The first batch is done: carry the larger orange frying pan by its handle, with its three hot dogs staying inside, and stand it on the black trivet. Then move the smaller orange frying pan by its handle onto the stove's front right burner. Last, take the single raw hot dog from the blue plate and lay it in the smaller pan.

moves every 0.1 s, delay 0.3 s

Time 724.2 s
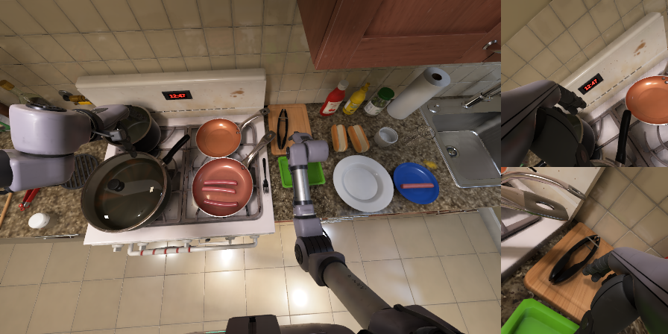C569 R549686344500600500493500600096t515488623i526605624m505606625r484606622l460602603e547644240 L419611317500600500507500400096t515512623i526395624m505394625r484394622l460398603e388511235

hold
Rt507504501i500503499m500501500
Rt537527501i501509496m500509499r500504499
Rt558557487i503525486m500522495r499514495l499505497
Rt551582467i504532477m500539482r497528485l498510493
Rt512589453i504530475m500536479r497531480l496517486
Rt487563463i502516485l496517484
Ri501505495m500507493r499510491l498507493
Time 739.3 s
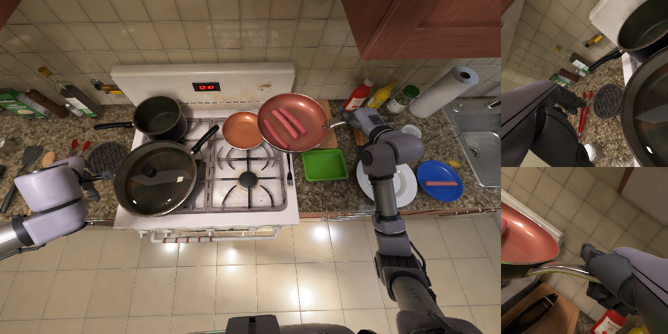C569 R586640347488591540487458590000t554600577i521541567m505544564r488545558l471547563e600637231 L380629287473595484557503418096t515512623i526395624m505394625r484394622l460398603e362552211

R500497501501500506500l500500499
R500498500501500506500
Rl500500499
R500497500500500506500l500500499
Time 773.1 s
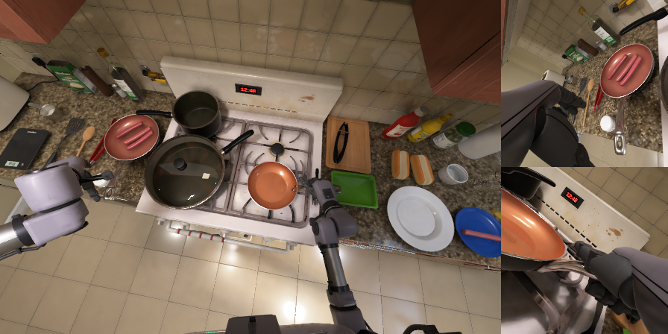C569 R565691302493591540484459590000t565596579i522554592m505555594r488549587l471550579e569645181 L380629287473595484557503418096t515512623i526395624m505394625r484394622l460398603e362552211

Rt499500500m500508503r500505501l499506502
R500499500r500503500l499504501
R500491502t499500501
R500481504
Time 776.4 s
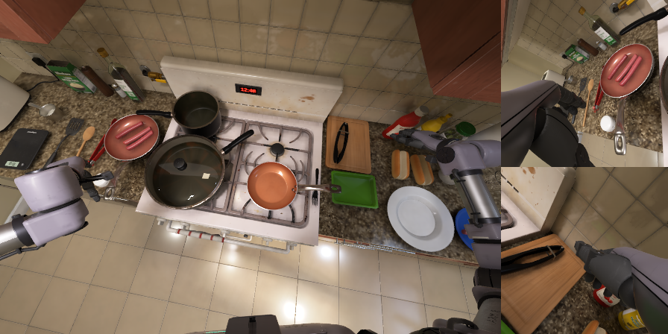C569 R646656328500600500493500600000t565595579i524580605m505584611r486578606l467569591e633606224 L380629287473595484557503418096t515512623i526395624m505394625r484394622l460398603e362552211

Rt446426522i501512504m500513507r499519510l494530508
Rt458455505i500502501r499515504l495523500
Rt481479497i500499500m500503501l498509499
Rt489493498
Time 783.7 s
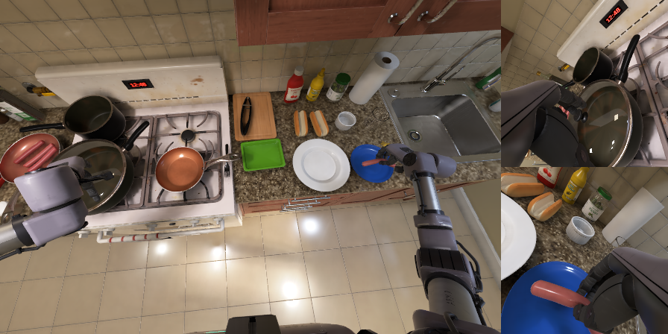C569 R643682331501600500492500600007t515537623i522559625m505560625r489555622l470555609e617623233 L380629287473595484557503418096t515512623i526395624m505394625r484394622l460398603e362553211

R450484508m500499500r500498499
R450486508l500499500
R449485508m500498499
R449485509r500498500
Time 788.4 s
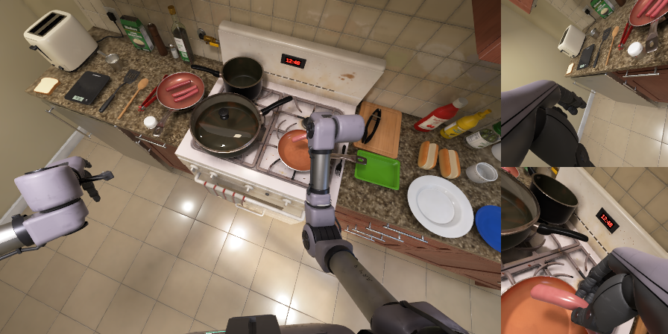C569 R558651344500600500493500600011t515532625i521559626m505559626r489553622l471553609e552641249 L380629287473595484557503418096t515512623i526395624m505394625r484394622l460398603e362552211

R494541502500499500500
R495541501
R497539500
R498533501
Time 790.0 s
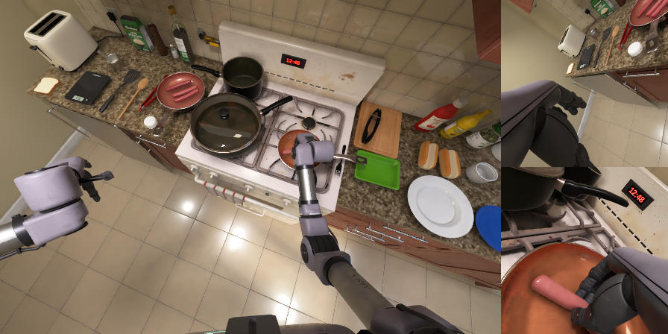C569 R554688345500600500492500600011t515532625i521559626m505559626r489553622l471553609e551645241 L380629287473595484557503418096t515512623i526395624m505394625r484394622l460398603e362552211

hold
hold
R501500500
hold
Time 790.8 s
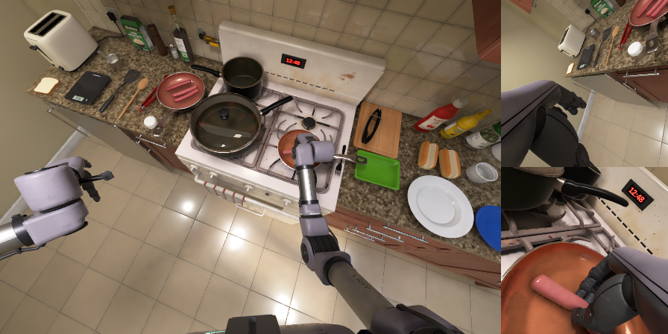C569 R554688345500600500492500600011t515532625i521559626m505559626r489553622l471553609e551645241 L380629287473595484557503418096t515512623i526395624m505394625r484394622l460398603e362552211

Rt500488500i501514500m500514500r498521501l497515501
Rt500487500i501516500m500514500r498517500l496518500
Rm500511500r499510499
Rt500495499r499507499l498508499
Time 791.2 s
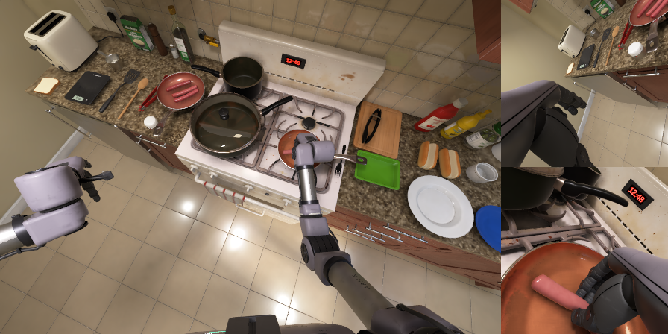C569 R554688345500600500492500600015t515531625i522561626m505561625r489555622l470556610e552645241 L380629287473595484557503418096t515512623i526395624m505394625r484394622l460398603e362552211

Rl499505499
hold
hold
hold
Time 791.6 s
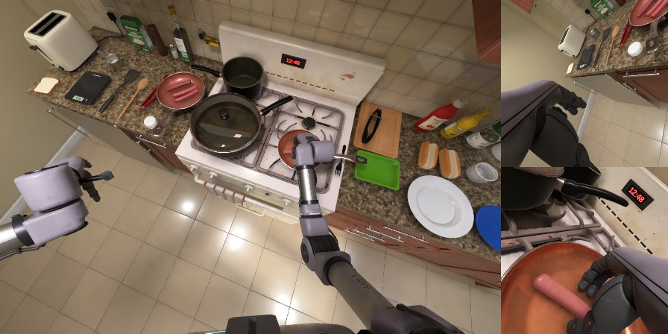C569 R554688345500600500492500600043t515518625i523576626m505576626r487574622l466575609e551645241 L380629287473595484557503418096t515512623i526395624m505394625r484394622l460398603e362552211

R500495500
R500487500
R500478500
R500472500
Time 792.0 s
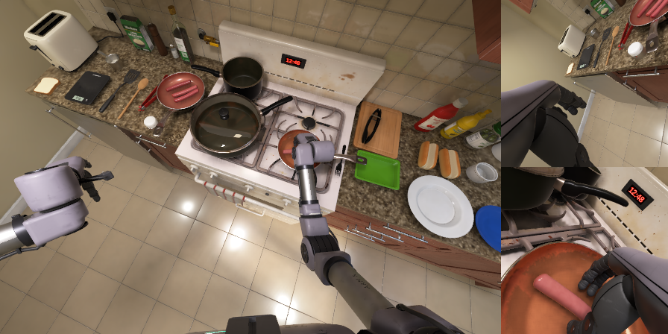C569 R554688345500600500492500600043t515518624i523577626m505576626r487576622l466577609e551645241 L380629287473595484557503418096t515512623i526395624m505394625r484394622l460398603e362552211

R500465499
R500457497
R500453490
R501452479
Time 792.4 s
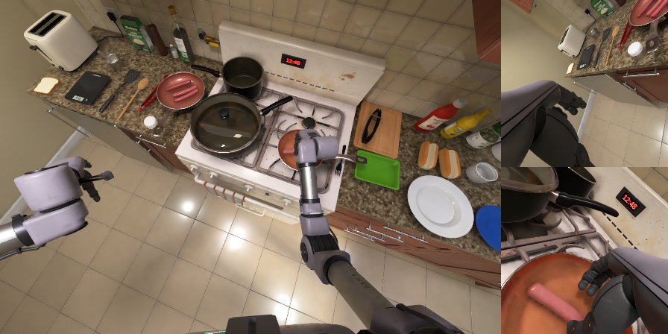C569 R554676344500600500492500600043t515518624i523577626m505576626r487576622l466577609e551644242 L380629287473595484557503418096t515512623i526395624m505394625r484394622l460398603e362552211

R502456471
R503461469
R503468473
R502475477
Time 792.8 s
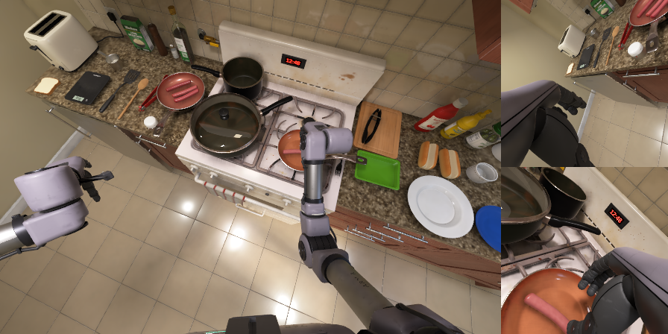C569 R555659339500600501492499600043t515518624i523577626m505576626r487576622l466577609e550644242 L380629287473595484557503418096t515512623i526395624m505394625r484394622l460398603e362552211

R501484484
R500493493
hold
hold
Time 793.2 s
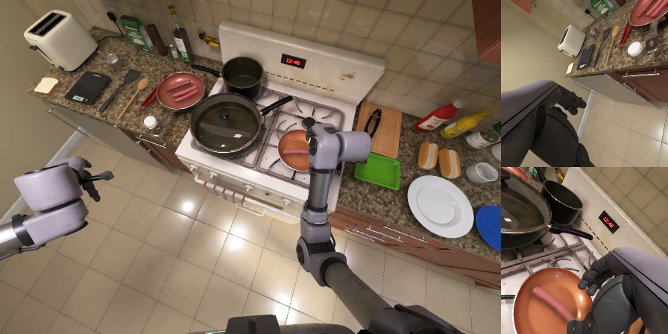C569 R556646328500600501492499600043t515518624i523577626m505576626r487576622l466577609e548644240 L380629287473595484557503418096t515512623i526395624m505394625r484394622l460398603e362552211

hold
hold
hold
hold
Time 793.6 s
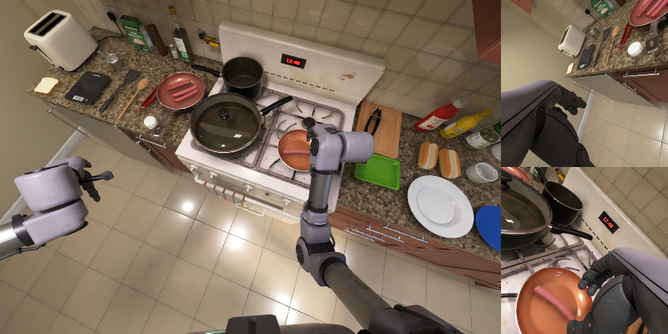C569 R556645327500600500492500600043t515518624i523577626m505576626r487576622l466577609e548644240 L380629287473595484557503418096t515512623i526395624m505394625r484394622l460398603e362552211

hold
hold
hold
hold
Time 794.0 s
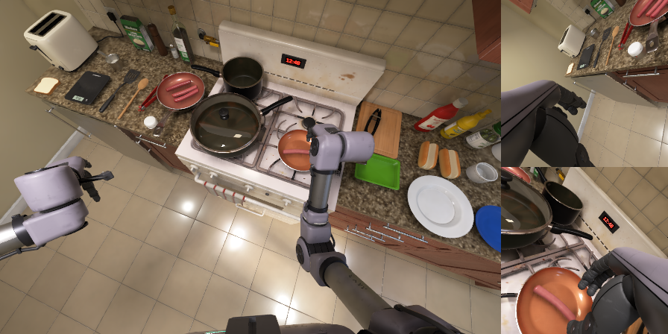C569 R556645327500600500492500600043t515518624i523577626m505576626r487576622l466577609e548644240 L380629287473595484557503418096t515512623i526395624m505394625r484394622l460398603e362552211

hold
hold
hold
hold
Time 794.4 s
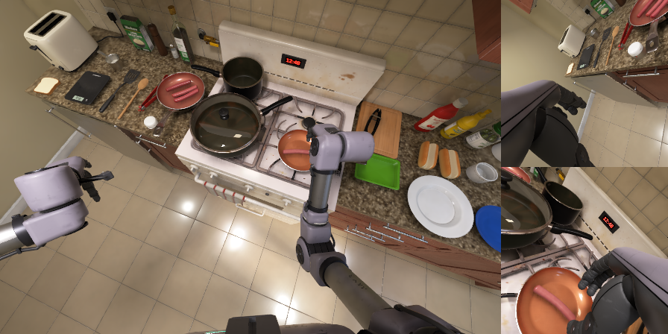C569 R556645327500600500492500600043t515518624i523577626m505576626r487576622l466577609e548644240 L380629287473595484557503418096t515512623i526395624m505394625r484394622l460398603e362552211

done
